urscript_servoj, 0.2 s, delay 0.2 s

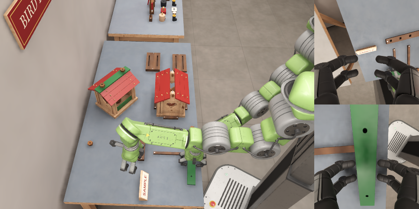R joints -58 21 17 38 149 93 4, 346 199 4, 3 -5 -100, -89 -45 0, 46, tips 18 -31 131, 18 31 131, -18 31 131, -18 -31 130. L joints 30 11 70 22 46 -128 120, 527 451 251, 0 0 -100, 24 -97 0, 37, tips 18 26 131, 18 -26 130, -18 -26 130, -18 26 131. Torso joints 843. Base. Camera 199 816 1254, 32 -54 -78, -85 -53 1
servoj([-1.0086, 0.3688, 0.3023, 0.6609, 2.6046, 1.6204, 0.0650]) # right
rq_move(161) # right
set_thumb([0.018, -0.031, 0.131]) # right
set_index([0.018, 0.031, 0.131]) # right
set_middle([-0.018, 0.031, 0.131]) # right
set_ring([-0.018, -0.031, 0.130]) # right
servoj([0.5153, 0.1962, 1.2171, 0.3761, 0.7979, -2.2334, 2.0936]) # left
rq_move(181) # left
set_thumb([0.018, 0.026, 0.131]) # left
set_index([0.018, -0.026, 0.130]) # left
set_middle([-0.018, -0.026, 0.130]) # left
set_ring([-0.018, 0.026, 0.131]) # left
set_torso([0.843])
set_base([0.000, 0.000, 0.0000])

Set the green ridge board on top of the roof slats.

servoj([-1.0090, 0.3744, 0.2968, 0.6568, 2.6068, 1.6151, 0.0675]) # right
rq_move(206) # right
set_thumb([0.018, -0.026, 0.130]) # right
set_index([0.018, 0.023, 0.129]) # right
set_middle([-0.018, 0.023, 0.129]) # right
set_ring([-0.018, -0.024, 0.130]) # right
servoj([0.5154, 0.1970, 1.2162, 0.3758, 0.7977, -2.2331, 2.0934]) # left
